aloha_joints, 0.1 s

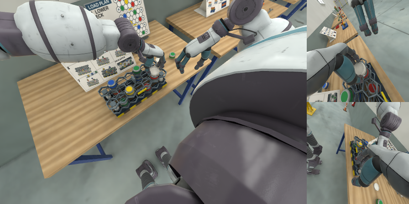R joints -22 49 52 138 98 -92 -38, 301 -417 244, 0 -1 -100, 49 87 -1, 56, tips 21 20 153, 34 96 155, 9 96 155. L joints 108 6 -107 106 82 -37 15, 444 -309 183, -1 1 -100, 0 100 1, 51, tips 21 -22 153, 34 -93 155, 9 -93 154. Torso joints 544. Base. Head -38 64. Camera 109 -40 651, 34 -27 -90, -62 -79 0
[1.878, 0.103, -1.871, 1.857, 1.425, -0.643, 0.265, 0.43, 0.021, -0.022, 0.153, 0.034, -0.093, 0.155, 0.009, -0.093, 0.154, -0.386, 0.864, 0.914, 2.417, 1.718, -1.606, -0.667, 0.47, 0.021, 0.020, 0.153, 0.034, 0.096, 0.155, 0.009, 0.096, 0.155, 0.544, 0.000, 0.000, 0.000, -0.667, 1.123]

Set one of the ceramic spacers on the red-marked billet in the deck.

[1.868, 0.102, -1.877, 1.856, 1.398, -0.635, 0.276, 0.31, 0.022, -0.041, 0.150, 0.033, -0.084, 0.153, 0.009, -0.084, 0.152, -0.386, 0.861, 0.915, 2.416, 1.719, -1.606, -0.669, 0.47, 0.021, 0.019, 0.153, 0.034, 0.096, 0.155, 0.009, 0.096, 0.155, 0.544, 0.000, 0.000, 0.000, -0.667, 1.123]
